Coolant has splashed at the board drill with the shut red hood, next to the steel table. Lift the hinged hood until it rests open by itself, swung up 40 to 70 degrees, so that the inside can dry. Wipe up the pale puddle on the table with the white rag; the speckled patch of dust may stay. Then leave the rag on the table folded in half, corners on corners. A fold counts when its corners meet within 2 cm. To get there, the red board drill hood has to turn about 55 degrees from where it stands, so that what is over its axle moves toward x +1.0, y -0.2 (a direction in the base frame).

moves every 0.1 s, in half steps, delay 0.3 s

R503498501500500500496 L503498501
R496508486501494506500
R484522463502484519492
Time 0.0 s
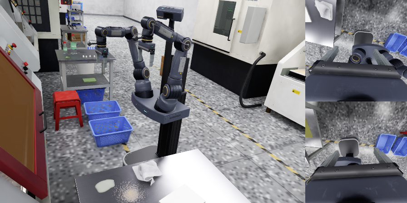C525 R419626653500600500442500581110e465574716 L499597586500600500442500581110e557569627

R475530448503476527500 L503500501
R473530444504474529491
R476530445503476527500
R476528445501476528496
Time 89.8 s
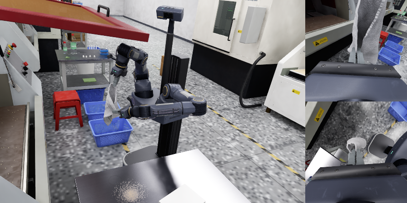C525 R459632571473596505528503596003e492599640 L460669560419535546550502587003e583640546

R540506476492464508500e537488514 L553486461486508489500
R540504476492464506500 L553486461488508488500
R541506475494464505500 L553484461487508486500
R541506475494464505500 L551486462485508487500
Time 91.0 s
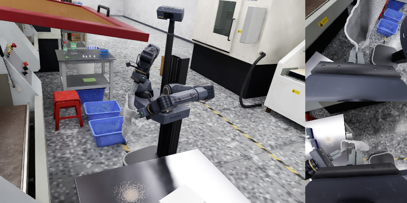C525 R485637553471591469452515587003e509592650 L493661533440567544565508576003e590621556

R542506477494464505500 L553490461488508488500
R543510474494464505500 L553492461488508488500
R543512474494464505500 L553494461488508488500e492500497
R544514476494464505500 L553494461487508486500e491502495
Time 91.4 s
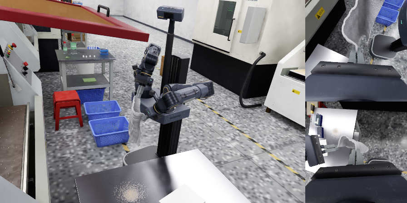C525 R495638547477587457430516570003e511591651 L505659523450576541570509571003e588617557

R542516477494466505500 L553496461487508486500
R542518477492464506500 L555498460486508489500
R540516478492464506500 L553500461486508489500
R542516477494464505500 L553498461487510486500
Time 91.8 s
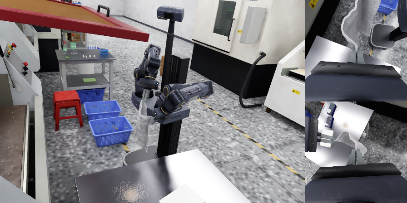C525 R504642541486584448414515548003e511592650 L517658514460584536575508566003e587616556

R542516477494464505500 L553496461487510486500
R542518477494464505500 L555498460488508488500
R545516478494464505500 L553498461486508489500
R542516477492464506500 L553498461485508487500
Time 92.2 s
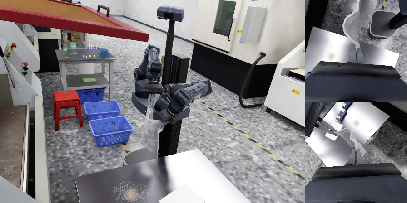C525 R513646535498581442403513522003e509594648 L529658504470591529580507560003e584615555

R542518477492464506500 L555496460487508486500
R541518479494466505500 L555496460488508488500
R546518480494464505500 L552496459488508488500
R544516480494464507500 L553496461487508486500
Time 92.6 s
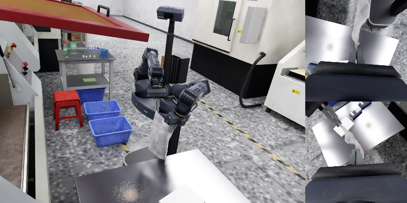C525 R524651528512578439401508492003e506598643 L542658493481596521584505554003e581615554

R543518479494464507500 L555498460485510487500
R543518479494464505500 L555498460485508487500
R540516482494466505500 L549496463488508488500
R525508491495480502500 L530494478492506492500
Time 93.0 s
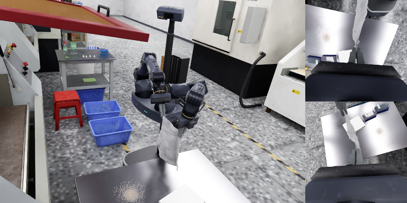C525 R532655524523577440405503468003e504606636 L553657485490599514587502549003e577616552

R509502500498492501500
hold
hold
hold
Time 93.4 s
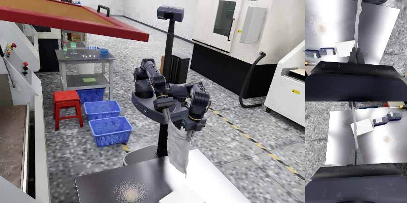C525 R538657521530576442411500454003e504612632 L559657479496600508589500546003e573617550

hold
L500500504
hold
hold
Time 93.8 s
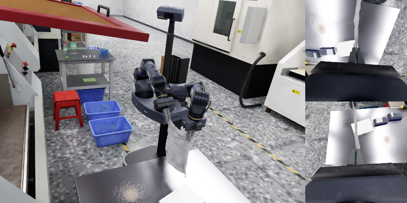C525 R538657521530576442411500454003e504612632 L559657479496600508589500547003e574617550

hold
hold
hold
hold
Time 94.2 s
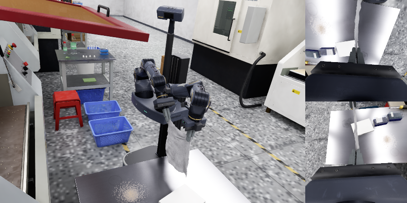C525 R538657521530576442411500454003e504612632 L559657479496600508588500547003e574617550

hold
hold
hold
hold
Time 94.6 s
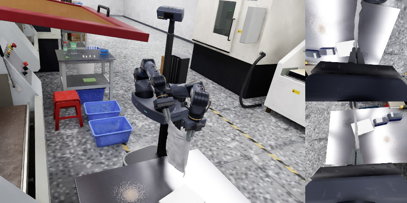C525 R538657521530576442411500454003e504612632 L559657479496600508588500547003e574617550

hold
hold
hold
hold
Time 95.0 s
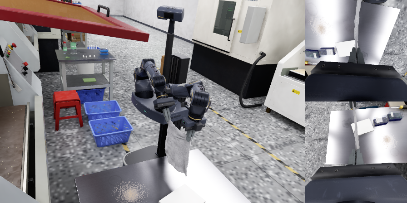C525 R538657521530576442411500454003e504612632 L559657479496600508588500547003e574617550

hold
hold
hold
hold
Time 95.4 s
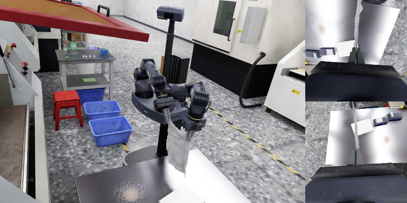C525 R538657521530576442411500454003e504612632 L559657479496600508588500547003e574617550

hold
hold
hold
hold
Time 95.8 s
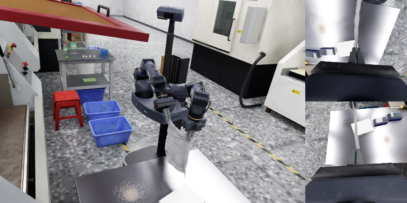C525 R538657521530576442411500454003e504612632 L559657479496600508588500547003e574617550

hold
hold
hold
hold
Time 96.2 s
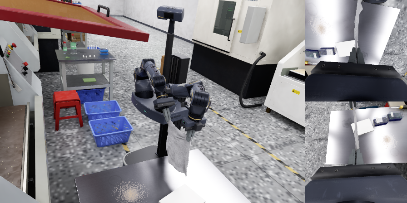C525 R538657521530576442411500454003e504612632 L559657479496600508588500547003e574617550

hold
hold
hold
hold
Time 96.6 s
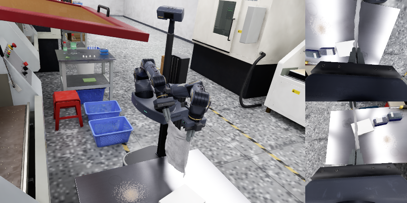C525 R538657521530576442411500454003e504612632 L559657479496600508588500547003e574617550

hold
hold
hold
hold
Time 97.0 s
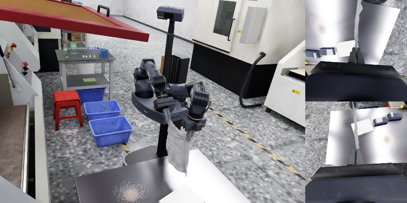C525 R538657521530576442411500454003e504612632 L559657479496600508588500547003e574617550

hold
hold
hold
hold
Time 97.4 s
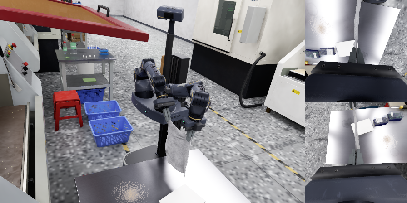C525 R538657521530576442411500454003e504612632 L559657479496600508588500547003e574617550

hold
hold
hold
hold
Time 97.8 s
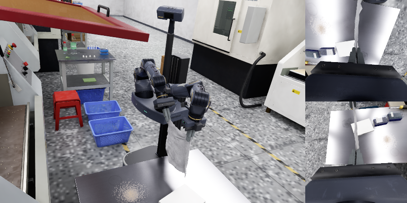C525 R538657521530576442411500454003e504612632 L559657479496600508588500547003e574617550

hold
hold
hold
hold
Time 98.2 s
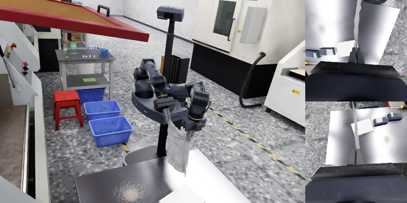C525 R538657521530576442411500454003e504612632 L559657479496600508588500547003e574617550

hold
hold
hold
hold
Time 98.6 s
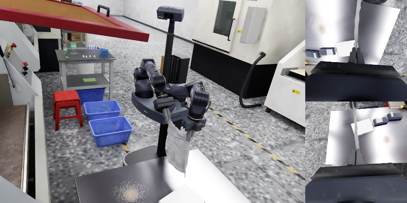C525 R538657521530576442411500454003e504612632 L559657479496600508588500547003e574617550

hold
hold
hold
hold
